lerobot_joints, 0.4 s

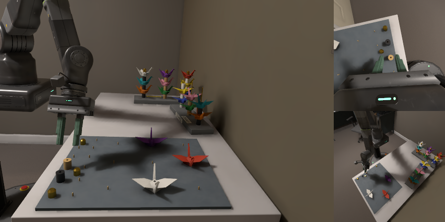R joints 41 55 102 -69 21 -61, 394 -427 91, -4 -42 -91, -100 9 0, 33. Torso joints 529. Base. Camera 598 -1026 381, 9 95 -31, 99 -7 7
{"j1.pos": 41.4, "j2.pos": 54.5, "j3.pos": 101.9, "j4.pos": -68.9, "j5.pos": 21.3, "j6.pos": -61.2, "grip.pos": 30, "t1.pos": 529.2, "forward.pos": 0.0, "left.pos": 0.0, "turn_left.pos": 0.0}

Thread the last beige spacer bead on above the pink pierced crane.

{"j1.pos": 41.8, "j2.pos": 55.3, "j3.pos": 102.0, "j4.pos": -71.1, "j5.pos": 20.9, "j6.pos": -59.2, "grip.pos": 30, "t1.pos": 529.2, "forward.pos": -0.1, "left.pos": -0.1, "turn_left.pos": 0.0}
